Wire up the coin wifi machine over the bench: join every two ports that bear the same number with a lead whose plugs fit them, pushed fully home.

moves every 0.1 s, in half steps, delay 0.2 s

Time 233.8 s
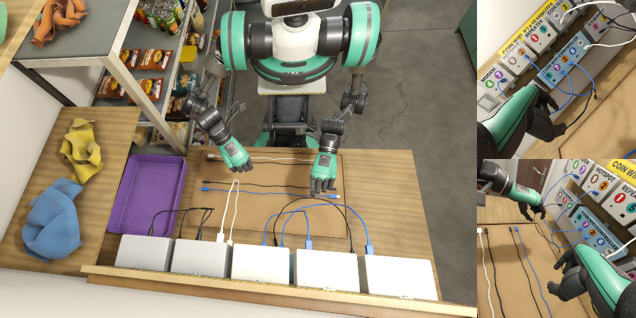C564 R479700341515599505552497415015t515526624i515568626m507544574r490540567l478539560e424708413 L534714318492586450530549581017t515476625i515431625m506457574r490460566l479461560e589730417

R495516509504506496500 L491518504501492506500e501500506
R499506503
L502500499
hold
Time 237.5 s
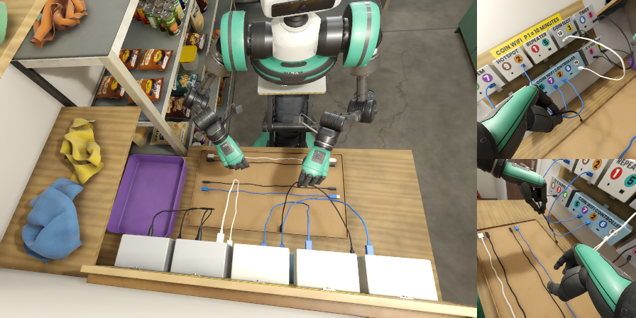C564 R477706346523597511543500410015t515526624i515568626m507544574r490540567l478539560e423711421 L523701321470589465533544584000t514458624i517448625m506456564r490459557l479459552e593724401

L493448512508518507500
L495456518507516505500r500499499
L496466524507514505500
L498478532507512505500
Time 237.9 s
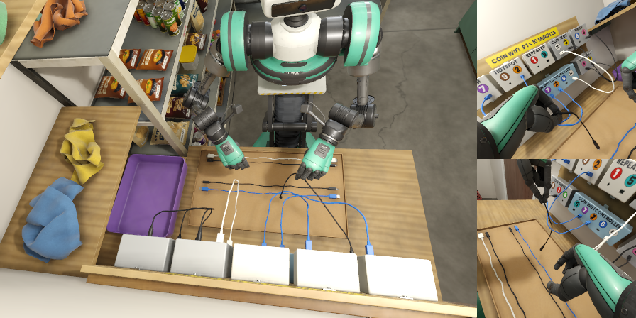C564 R477706346523597511543500410015t515526624i515568626m507544574r490540567l478539560e423711421 L521689323463589475542540582000t514457624i517448625m506455563r490458556l478458551e591720392

L497486539509512505500
L497490544506510504500e518498500
L495492545506510504500e530494498
L494490547506512504500e522496500
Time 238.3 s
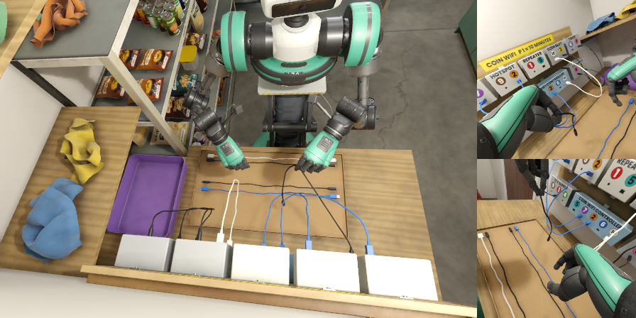C564 R477706346523597511543500410015t515526624i515568626m507544574r490540567l478539560e423711421 L521684329458589484547537580000t512457624i516448625m506455563r490457556l478458551e590718390

L493488548506512504500e509500505
Re506504499 L492490542504508503500
L489492537504506503500
hold
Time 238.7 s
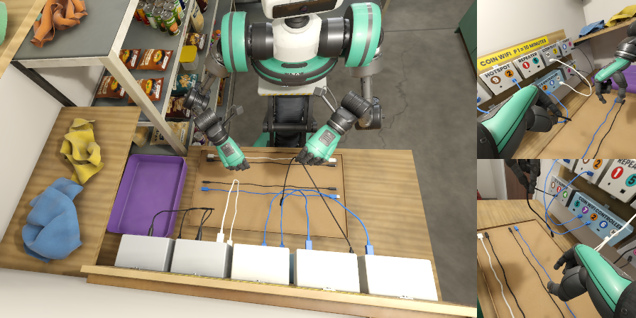C564 R477707345523597511543500410015t515526624i515568626m507544574r490540567l478539560e423711421 L522684335455589491552535578000t503453621i517450625m506455563r490457556l478458551e595718390

hold
hold
hold
hold
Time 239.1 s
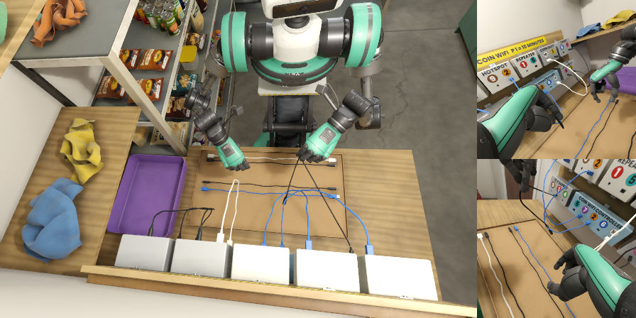C564 R477707345523597511543501410015t515526624i515568626m507544574r490540567l478539560e424712421 L522684337454588494553533578000t500451620i518457622m506455563r490457556l478458551e595718391

hold
hold
hold
L494492514498504501500
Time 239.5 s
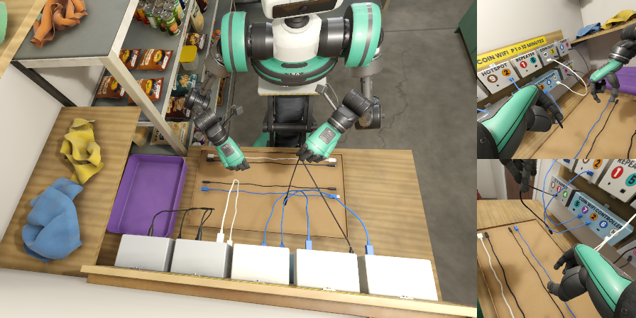C564 R477707345523597511543501410015t515526624i515568626m507544574r490540567l478539560e424712421 L522684337454588494553533578000t500451620i518457622m506454563r490457556l478458551e595718391

L501492506
L510492493497504499500
L518494482497504499500t514496500
L525496474498504501500
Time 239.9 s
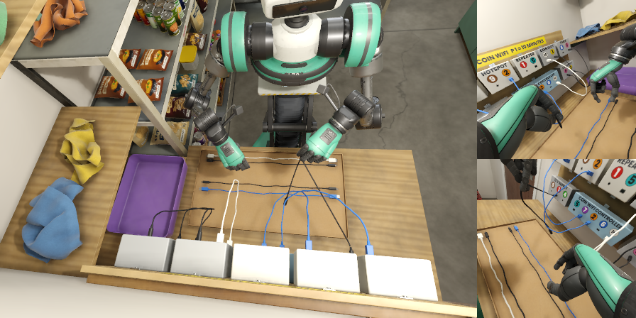C564 R477707345523597511543500410015t515526624i515568626m507544574r490540567l478539560e424712421 L523684337453588494554533578000t502451620i518458622m506454563r490457556l478458551e595718391

L530496470498504501500
L533490472500506500500i500501500
L532484480501508502500
L532478488501510502500
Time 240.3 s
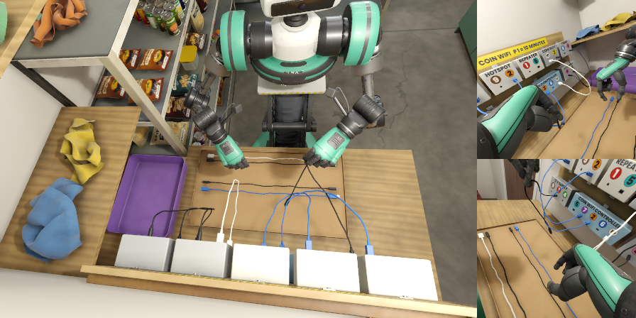C564 R476706346523597511543500410015t515526624i515568626m507544574r490540567l478539560e424712421 L527682332453588495556534575000t506451621i518458622m506455563r490457556l478458551e598716390

L531476496501510502500
L530472498501510502500
L530476498503508501500
L530480498503508501500
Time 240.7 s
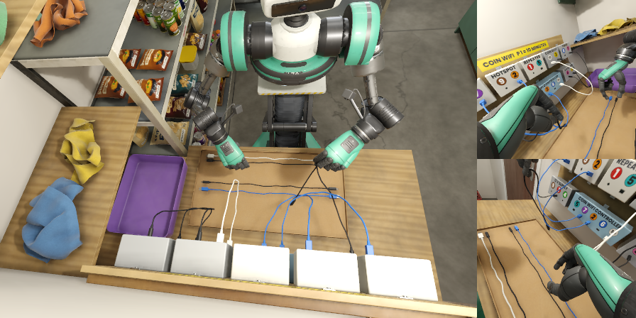C564 R477706346523597511543500410015t515526624i515568626m507544574r490540567l478539560e424712421 L534678329452587499561535571000t506451621i518458622m506455563r490457556l478458551e600713386

L530484498503510501500
L530486498501510502500
L530490498502508504500
L529492499504508503500
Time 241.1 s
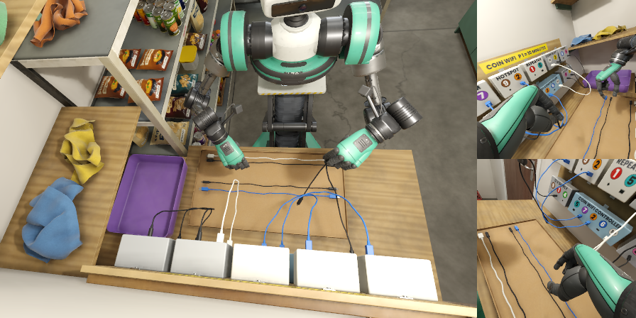C564 R477706346523597511543500410015t515526624i515568626m507544574r490540567l478539560e424712421 L541674329451587504565534568000t506451621i518458622m506455563r490457556l478458551e602710384

L527492500503508501500
L521492501500506500500
L513496500500504500500
L506498499
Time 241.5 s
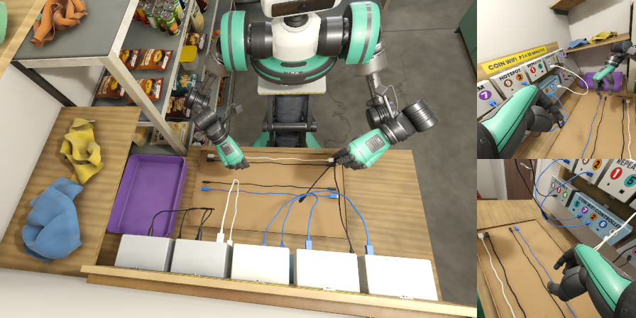C564 R477706346523597511543500410015t515526624i515568626m507544574r490540567l478539560e424712421 L547672329450586508569534564000t506451621i518458622m506455563r490457556l478458551e604709383

hold
L500498500
hold
hold
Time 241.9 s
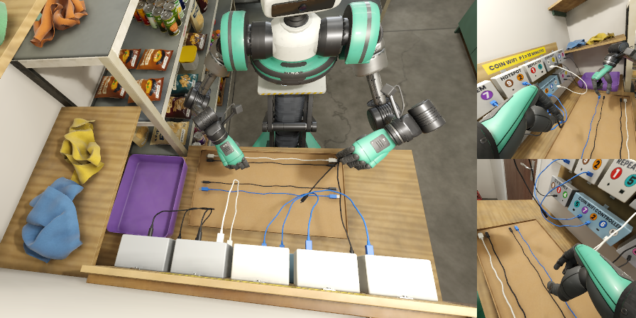C564 R477706346523597511543500410015t515526624i515568626m507544574r490540567l478539560e424712421 L549672329450586509570534563000t506451621i518458622m506455563r490457556l478458551e605708383

hold
R510496493495500498500t500504501i500496500
R521494483487500497500
R536490469479498497500t501500500i500498500
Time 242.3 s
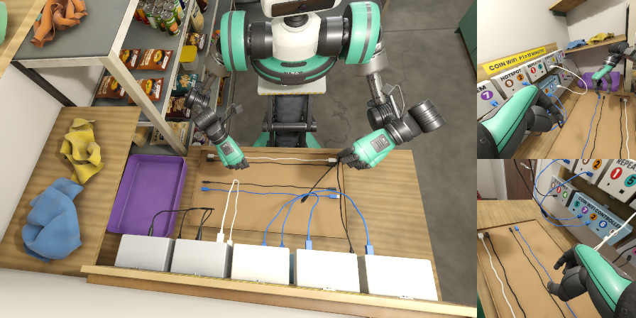C564 R477706346523597511543500410015t515526624i515568626m507544574r490540567l478539560e424712421 L549671329450586509570534563000t506451621i518458622m506455563r490457556l478458551e605708383

R549486455471498496500t501505498i501493498m500500499r500500498l500500499
R557484447466500495500t500501500i500499500m499500500r500500499
R560484446463500494500
R562486445462498495500r500500501l501500500
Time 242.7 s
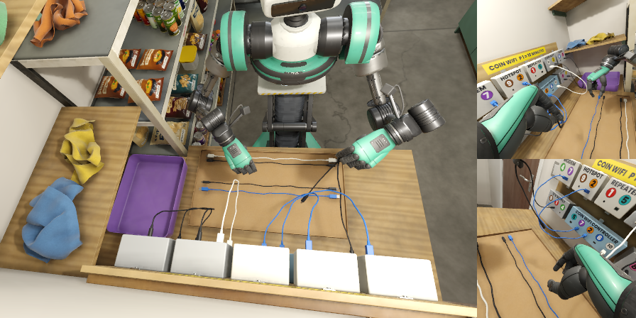C564 R485704338526597495543484411008t515530624i515562625m507543574r490540566l478539559e427714419 L549671329450586509570534563000t506451621i518458622m506455563r490457556l478458551e605708383

R562486445462498495500
R560488446463500494500
R559490448463500494500
R550502453466500495500
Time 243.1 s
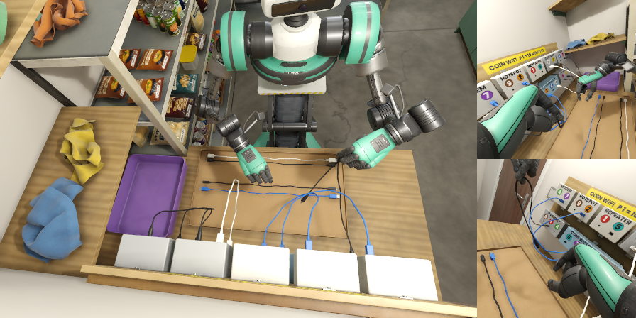C564 R498701325530591470543459419009t515530625i515564626m506543574r490540566l479540559e435717415 L549671329450586509570534563000t506451621i518458622m506455563r490457556l478458551e605708383

R539516461471500495500
R527528469475502495500
R519532475479502495500
R513528480487502495500
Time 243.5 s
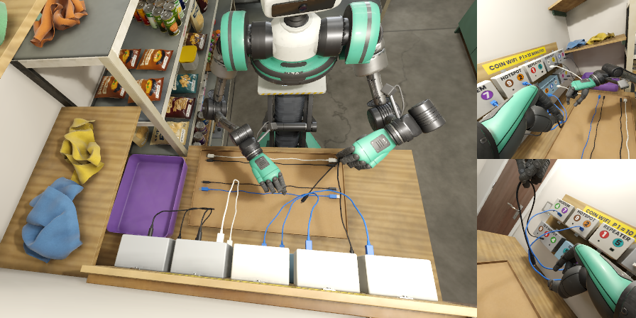C564 R508702315533581451541441431009t515530625i515564626m506543574r490540566l479540559e442721415 L549671329450586509570534563000t506451621i518458622m506455563r490457556l478458551e605708383

R507520488492500497500
R504510494495500498500
hold
hold
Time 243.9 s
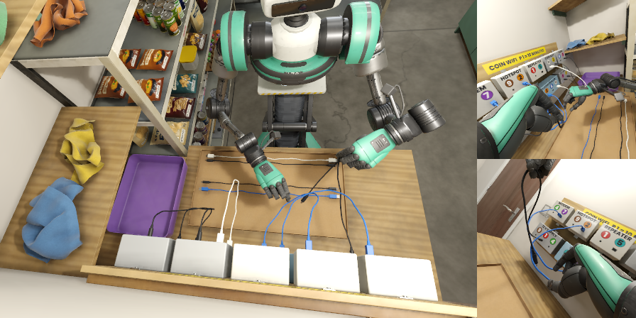C564 R511707311535575444539434436009t515530625i515564626m506543574r490540566l479540559e445724418 L549671329450586509570534563000t506451621i518458622m506455563r490457556l478458551e605708383

hold
hold
R502506499t500503500i500498500
R504514496
R505520491
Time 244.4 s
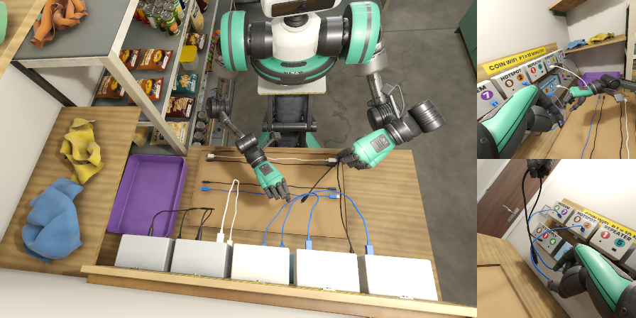C564 R511707311535574443539433436009t515530625i515564626m506543574r490540566l479540559e445724419 L549671329450586509570534563000t506451621i518458622m506455563r490457556l478458551e605708383

R506520490
R508516489m501500500
R506512490
R504506494
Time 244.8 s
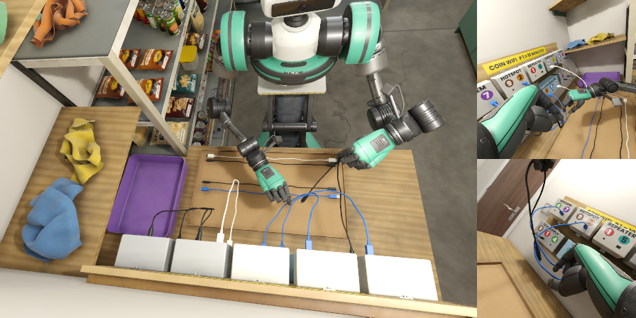C564 R512711309535574443539433436006t515532625i515562626m506543574r490540566l479540559e446724419 L549671329450586509570534563000t506451621i518458622m506455563r490457556l478458551e605708383

hold
hold
Rt500504500i501496500
Rt500507500i501493500
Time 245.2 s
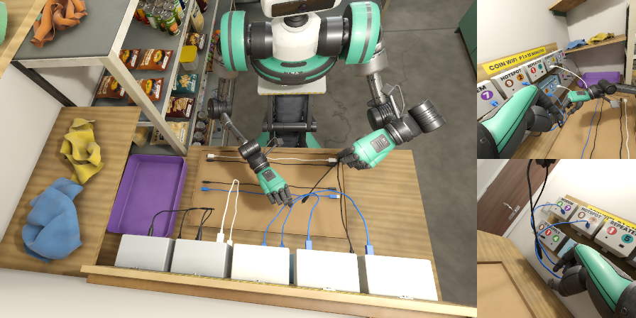C564 R513712308535574443539433436006t515532625i515562626m507544574r490540566l479540559e447724418 L549671329450586509570534563000t506451621i518458622m506455563r490457556l478458551e605708383

hold
Rt500506499i501493499
Rt500507499i501493499
Rt500507499
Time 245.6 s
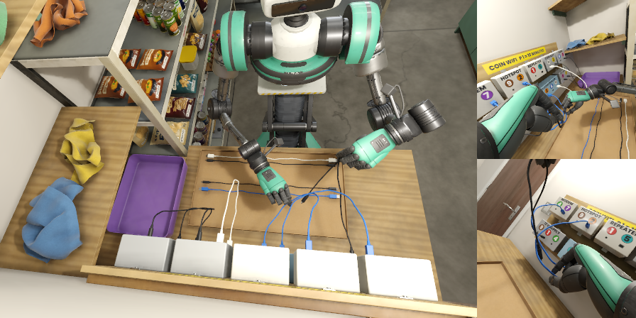C564 R513712308535574443539433436000t515538625i516556626m507544574r490540566l479540559e447724418 L549671329450586509570534563000t506451621i518458622m506455563r490457556l478458551e605708383

Ri501494498
Rt500505499i500495499
R500500500t500509497i501490497m500500499r500501499
R495506498t501513495i502485495m500500497r500500497l500500497
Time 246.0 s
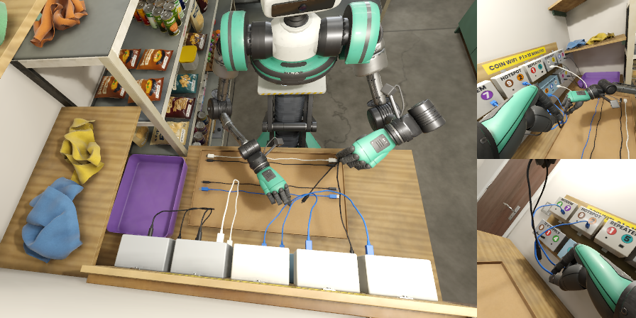C564 R513712308535574443539433436000t515540626i516555626m507544574r490540566l479540559e447724418 L549671329450586509570534563000t506451621i518458622m506455563r490457556l478458551e605708383

R492514497t501515494i503484494
R487522495m500500497r500500497
R481530494m500500497r500500497l501500498
R479534493t500514495m500500497r500500497l501501498
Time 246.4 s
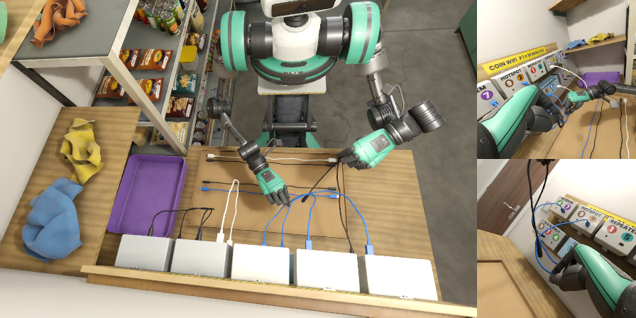C564 R512714307535574443539433436000t516540625i517552626m507544572r490540564l479540557e446724418 L549671329450586509570534563000t506451621i518458622m506455563r490457556l478458551e605708383

R479536493m500500497r500500497l501501498
R479536493m500500497r500500497l500500498
R479532495m500500497l500500498
R482526495m500500497r500501497l500500498
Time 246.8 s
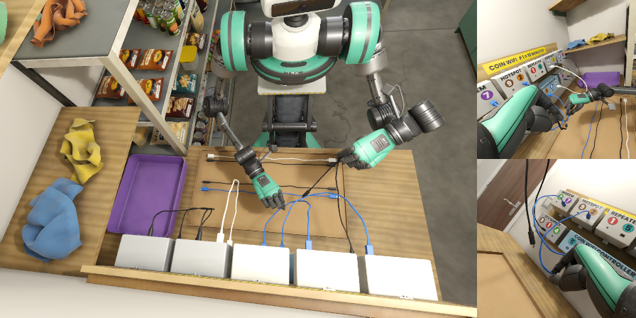C564 R507721306535574443539433436000t516540625i517552626m507544568r490540560l479540554e443723420 L549671329450586509570534563000t506451621i518458622m506455563r490457556l478458551e605708383

R487520495m500500497l500501498
R492510497
Rm500501498r500501499
Rl500501499
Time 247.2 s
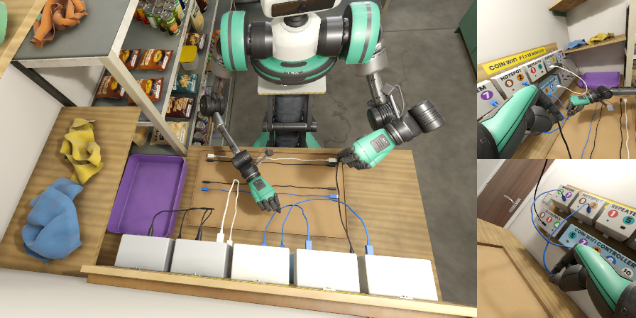C564 R504727304535574443539433436000t516540625i517552626m507544564r490541557l479541552e439722421 L549671329450586509570534563000t506451621i518458622m506455563r490457556l478458551e605708383

Rr499502499
hold
hold
hold
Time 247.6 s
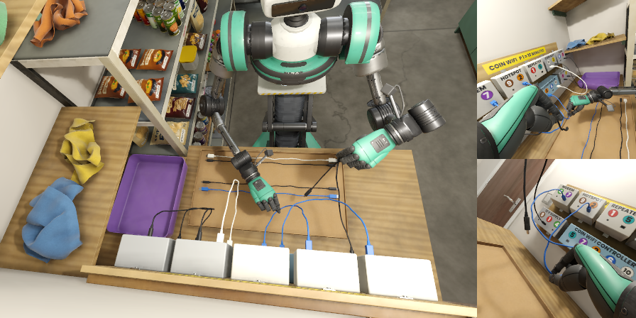C564 R504727304535574443539433436000t516540625i517552626m507545563r490542556l478542551e439722421 L549671329450586509570534563000t506451621i518458622m506455563r490457556l478458551e605708383

hold
hold
hold
hold
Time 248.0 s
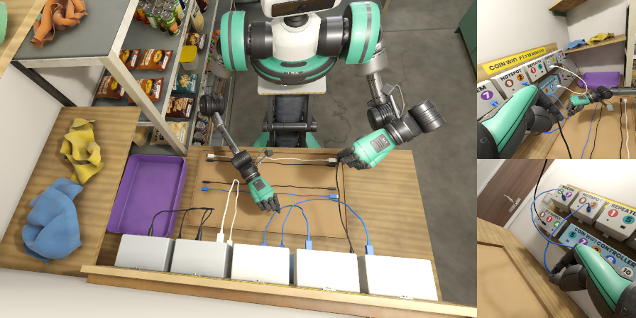C564 R504727304535574443539433436000t516540625i517552626m507545563r490543556l478542551e439722421 L549671329450586509570534563000t506451621i518458622m506455563r490457556l478458551e605708383

hold
hold
hold
hold
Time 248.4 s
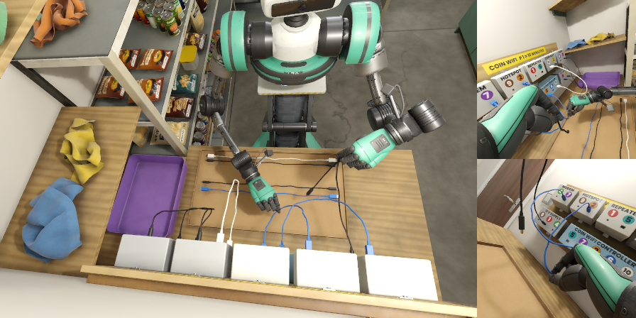C564 R504727304535574443539433436000t516540625i517552626m507545563r490543556l478542551e439722421 L549671329450586509570534563000t506451621i518458622m506455563r490457556l478458551e605708383

hold
hold
hold
hold
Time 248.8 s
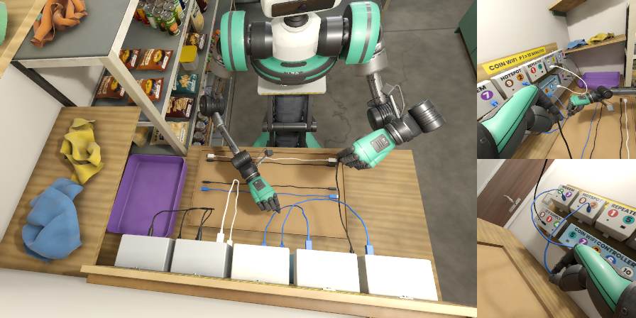C564 R504727304535574443539433436000t516540625i517552626m507545563r490543556l478542551e439722421 L549671329450586509570534563000t506451621i518458622m506455563r490457556l478458551e605708383

hold
hold
hold
hold
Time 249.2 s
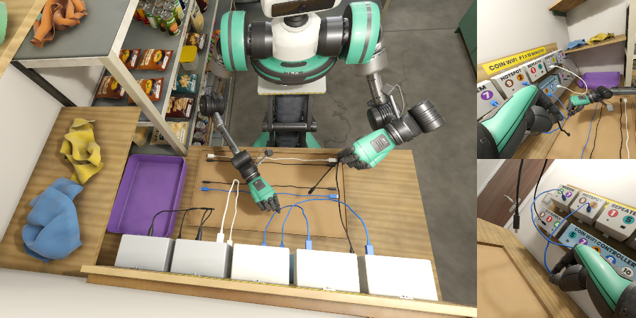C564 R504727304535574443539433436000t516540625i517552626m507545563r490543556l478542551e439722421 L549671329450586509570534563000t506451621i518458622m506455563r490457556l478458551e605708383

hold
hold
hold
hold
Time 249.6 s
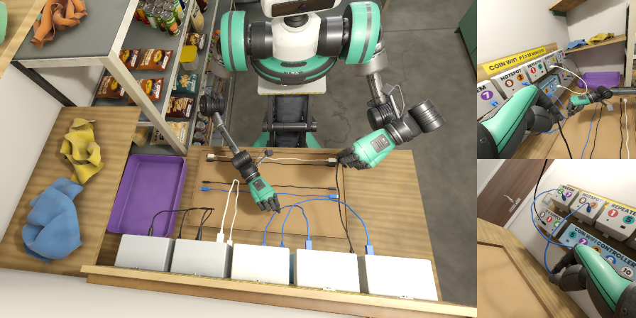C564 R504727304535574443539433436000t516540625i517552626m507545563r490543556l478542551e439722421 L549671329450586509570534563000t506451621i518458622m506455563r490457556l478458551e605708383

hold
hold
hold
hold
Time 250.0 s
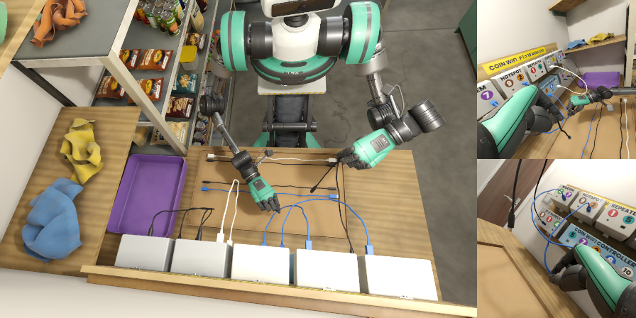C564 R504727304535574443539433436000t516540625i517552626m507545563r490543556l478542551e439722421 L549671329450586509570534563000t506451621i518458622m506455563r490457556l478458551e605708383

hold
hold
hold
hold
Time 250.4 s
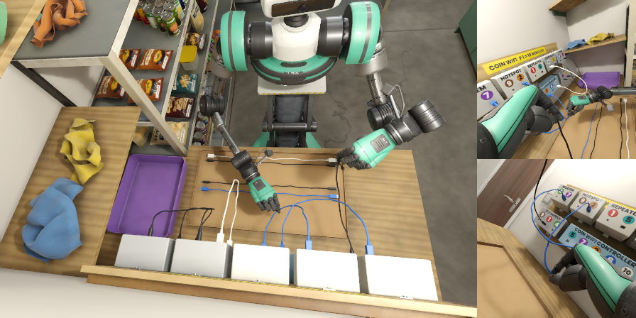C564 R504727304535574443539433436000t516540625i517552626m507545563r490543556l478542551e439722421 L549671329450586509570534563000t506451621i518458622m506455563r490457556l478458551e605708383

hold
hold
hold
hold
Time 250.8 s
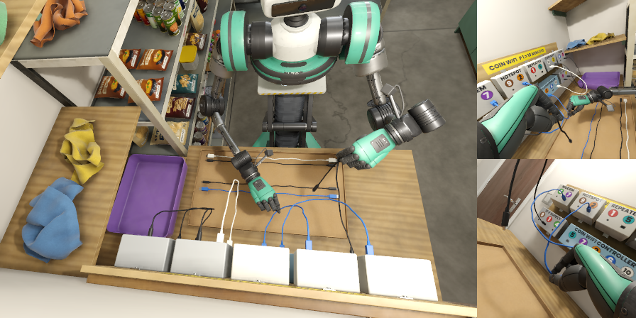C564 R504727304535574443539433436000t516540625i517552626m507545563r490543556l478542551e439722421 L549671329450586509570534563000t506451621i518458622m506455563r490457556l478458551e605708383

hold
hold
hold
hold
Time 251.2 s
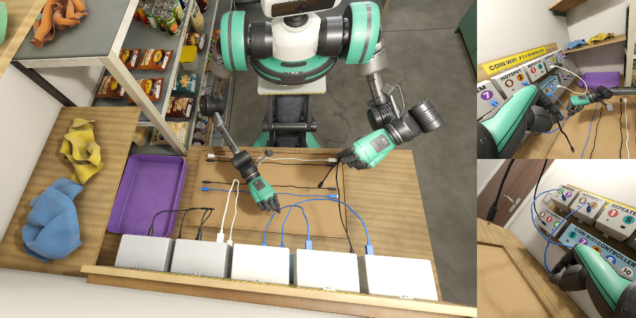C564 R504727304535574443539433436000t516540625i517552626m507545563r490543556l478542551e439722421 L549671329450586509570534563000t506451621i518458622m506455563r490457556l478458551e605708383

hold
hold
hold
hold
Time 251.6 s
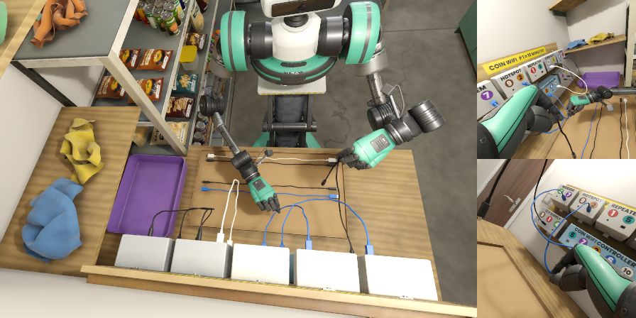C564 R504727304535574443539433436000t516540625i517552626m507545563r490543556l478542551e439722421 L549671329450586509570534563000t506451621i518458622m506455563r490457556l478458551e605708383

hold
hold
hold
hold
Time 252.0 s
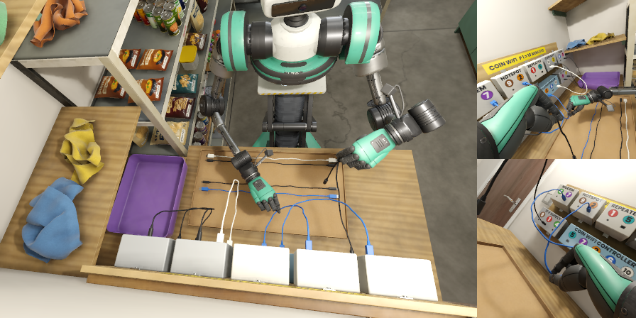C564 R504727304535574443539433436000t516540625i517552626m507545563r490543556l478542551e439722421 L549671329450586509570534563000t506451621i518458622m506455563r490457556l478458551e605708383

hold
hold
hold
hold
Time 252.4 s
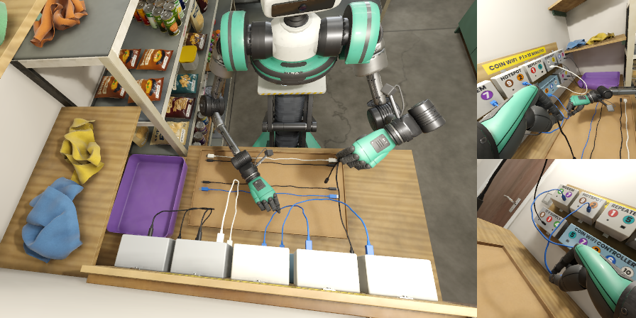C564 R504727304535574443539433436000t516540625i517552626m507545563r490543556l478542551e439722421 L549671329450586509570534563000t506451621i518458622m506455563r490457556l478458551e605708383

hold
Rt500513496i501488496
Rt499505497i500496498m500499504r500499502l501498502
Rt499495499i499507500m500498508r500498506l501498506
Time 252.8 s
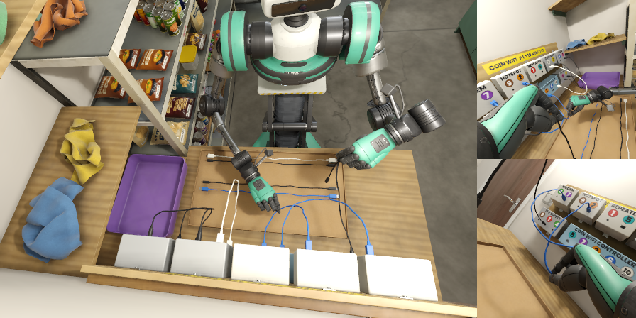C564 R504727304535574443539433436000t516540625i517552626m507545563r490543556l478542551e439722421 L549671329450586509570534563000t506451621i518458622m506455563r490457556l478458551e605708383

Rt499490499i498513500m500499507r500498509
Rt499491499i498514499m500500506l500499504
Rt500493500i499510499m499501505r500500504
Rt500497500i499503500m499500502r500500502l500500502
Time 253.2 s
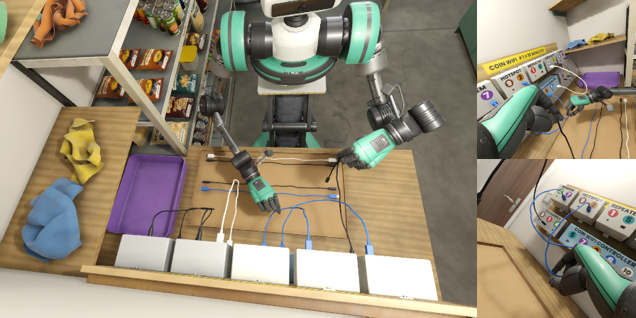C564 R504727304535574443539433436003t515533624i516559626m507543570r490540563l479540556e439722421 L549671329450586509570534563000t506451621i518458622m506455563r490457556l478458551e605708383

Rm500500502
Ri500499500m500500501
Rt500501500i500499500l501500501
hold
hold
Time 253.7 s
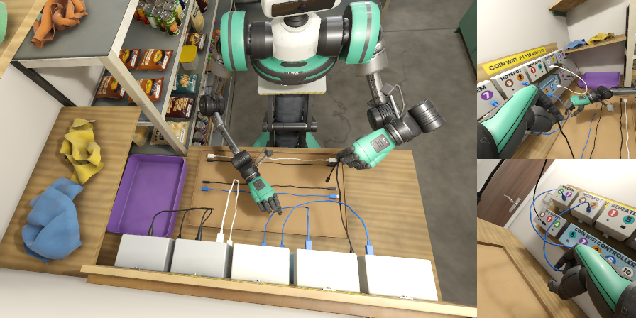C564 R504727304535574443539433436010t515529624i515565625m506543574r490540566l479540559e439722421 L549671329450586509570534563000t506451621i518458622m506455563r490457556l478458551e605708383

R499498503t500496500i500504500l500499501
R496492506
R494482514e499504512
R489468523
R490460529506500499500
R499460534514502497500
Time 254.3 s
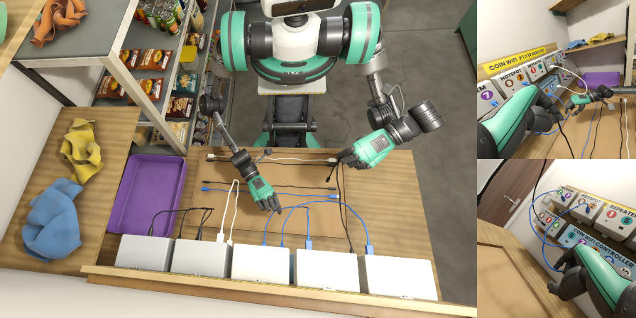C564 R503725306535574443539433436015t515526624i515568625m506544574r490540566l479539560e439722422 L549671329450586509570534563000t506451621i518458622m506455563r490457556l478458551e605708383

R511462535520504495500
R524466535528504493500
R534470532536504491500
R536470531538504490500
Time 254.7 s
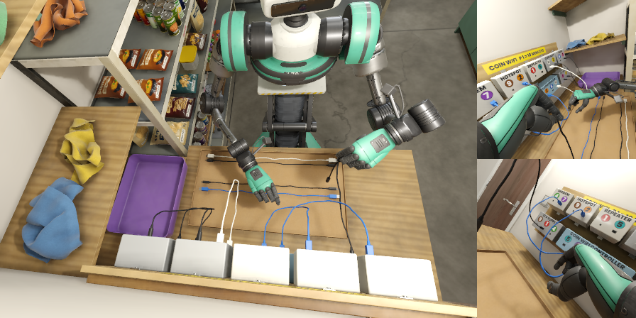C564 R503717313536578449536438430016t515525624i515568625m506544574r490540566l478539560e439723424 L549671329450586509570534563000t506451621i518458622m506455563r490457556l478458551e605708383

R536472531538506490500
R537474529535506489500
R538476523534506488500
R537478515535508485500
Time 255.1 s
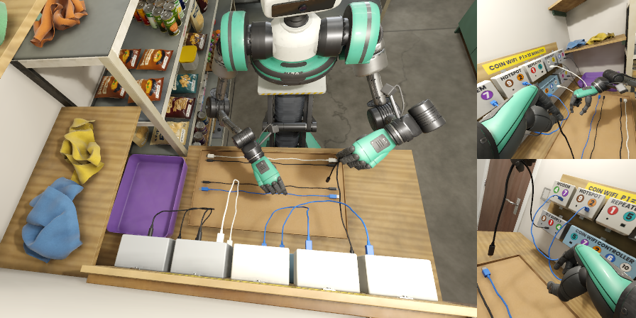C564 R510711321540586469530456415016t515525624i515568625m506544574r490540566l478539560e446724418 L549671329450586509570534563000t506451621i518458622m506455563r490457556l478458551e605708383

R536480509534510483500
R537480506531512482500e530492465
R537482506530512483500e509484464
R535484507530510483500e498480465
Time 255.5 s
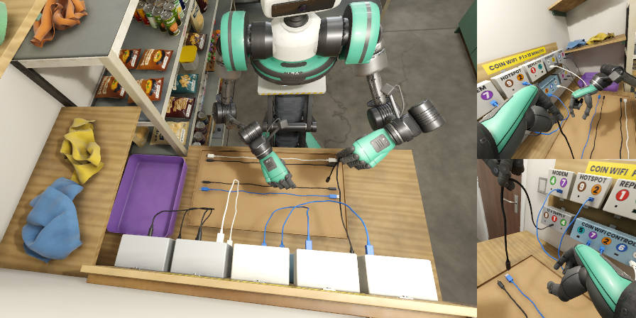C564 R518707325548587489521476405016t515525624i515568625m506544574r490540566l478539560e454724410 L549671329450586509570534563000t506451621i518458622m506455563r490457556l478458551e605708383

R529486505526510485500e498482470
R521490503519508488500e498486479
R513494503512504492500e497492486
R505496502e497496495
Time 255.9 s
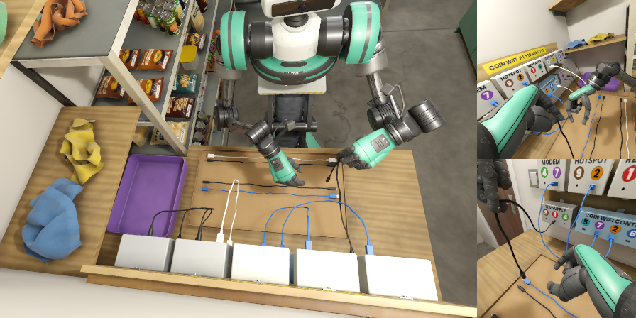C564 R526703327558581503511495401016t515525624i515568625m506544574r490540566l478539560e455720403 L549671329450586509570534563000t506451621i518458622m506455563r490457556l478458551e605708383

hold
hold
hold
hold
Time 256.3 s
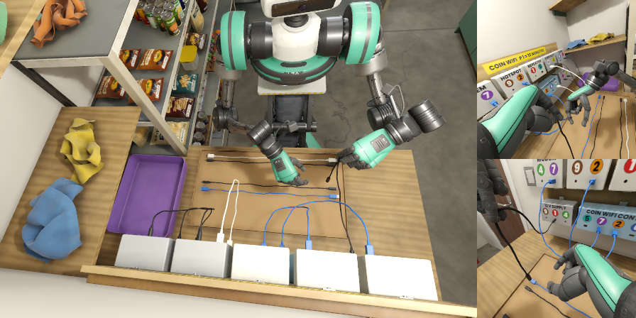C564 R528702328561579506509500400016t515525624i515568625m506544574r490540566l478539560e455719402 L549671329450586509570534563000t506451621i518458622m506455563r490457556l478458551e605708383

R506508499499500498500t500501500i500499500
R513516500498500496500t500504499i500496499m500500499r500500499l500500499
R526528503499500494500t501500500i500499500m500500499r501500500l501500500
R536538505498500492500m500499500r501500500
